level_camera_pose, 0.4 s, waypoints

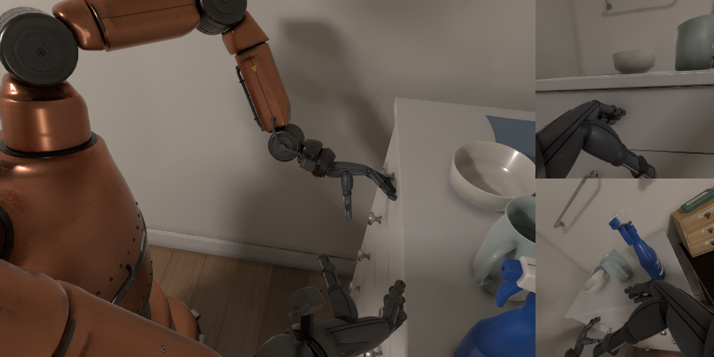R 115 444 279, 15 14 98, 92 34 -19, 81, tips 13 -10 103, 18 89 104, 3 90 105, -11 90 102. L 215 654 578, 40 61 -69, -92 27 -29, 81, tips 13 10 103, 19 -87 105, 3 -90 105, -11 -90 102. Camera 700, 0 71 71, 100 -1 0
R529611320515514598592534481081t500500500i500500500m500500500r500500500 L554663395540561431408527471081t500500500i500500500m500500500r500500500

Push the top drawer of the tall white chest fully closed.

L555664394539561431408526472081i498494497
